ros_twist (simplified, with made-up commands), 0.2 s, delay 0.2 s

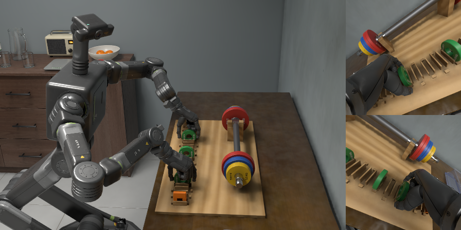R 462 -194 46, 0 14 -99, 100 1 0, 46, tips 15 6 124, 15 90 126, 6 44 74, -10 40 66, -21 39 59. L 459 149 47, 0 -14 -99, -100 -1 0, 46, tips 15 -3 125, 15 -85 126, 6 -43 74, -10 -40 66, -22 -39 60. Base. Camera 615 -1563 951, -12 90 -42, 99 11 -3

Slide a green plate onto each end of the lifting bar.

right_twist: {linear: {x: 0.000, y: 0.000, z: 0.000}, angular: {x: 0.00, y: 0.00, z: 0.00}}
right_gripper: {position: 0.025}
right_thumb: {thumb_x: 0.000, thumb_y: -0.008, thumb_z: 0.001}
right_index: {index_x: 0.004, index_y: -0.011, index_z: 0.000}
right_middle: {middle_x: 0.000, middle_y: 0.000, middle_z: 0.000}
right_ring: {ring_x: 0.000, ring_y: 0.000, ring_z: -0.005}
right_little: {little_x: 0.000, little_y: 0.000, little_z: 0.000}
left_twist: {linear: {x: 0.000, y: 0.000, z: 0.000}, angular: {x: 0.00, y: 0.00, z: 0.00}}
left_gripper: {position: 0.025}
left_thumb: {thumb_x: 0.000, thumb_y: 0.008, thumb_z: 0.000}
left_index: {index_x: 0.004, index_y: 0.070, index_z: -0.005}
left_middle: {middle_x: 0.000, middle_y: 0.000, middle_z: 0.000}
left_ring: {ring_x: 0.000, ring_y: 0.000, ring_z: -0.006}
left_little: {little_x: 0.004, little_y: 0.000, little_z: -0.005}
cmd_vel: {linear: {x: 0.000, y: 0.000}, angular: {z: 0.00}}
